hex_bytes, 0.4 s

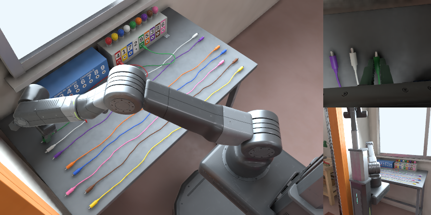R -433 1033 530, -12 99 -12, -71 0 70, 11. Base. Camera 1847, 0 84 54, 100 0 0

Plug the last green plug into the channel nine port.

6D680268F7917FCA9FFF0800800800
